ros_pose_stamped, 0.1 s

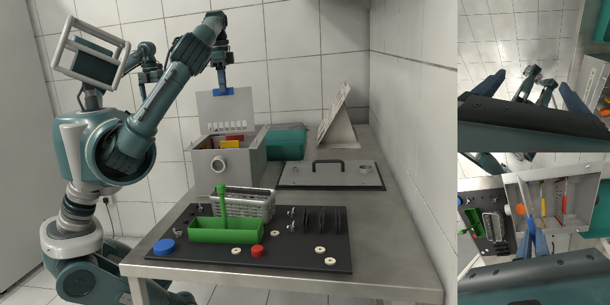R 426 -114 351, 0 -1 -100, 60 80 0, 10. L 327 330 302, 0 0 -100, 49 -87 0, 110. Base. Camera -122 -1148 464, 45 85 -27, 87 -49 -10
right_pose: {position: {x: 0.4265, y: -0.1138, z: 0.3508}, orientation: {x: 0.316, y: 0.949, z: -0.003, w: 0.002}}
right_gripper: {position: 0.0098}
left_pose: {position: {x: 0.3273, y: 0.3299, z: 0.3017}, orientation: {x: 0.967, y: 0.255, z: -0.001, w: 0.002}}
left_gripper: {position: 0.1100}
base: {forward: 0.0000, left: 0.0000, turn_left: 0.000}

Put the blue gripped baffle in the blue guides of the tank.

right_pose: {position: {x: 0.4243, y: -0.1042, z: 0.3506}, orientation: {x: 0.304, y: 0.953, z: -0.002, w: 0.001}}
right_gripper: {position: 0.0000}
left_pose: {position: {x: 0.3269, y: 0.3296, z: 0.3022}, orientation: {x: 0.967, y: 0.255, z: -0.001, w: 0.002}}
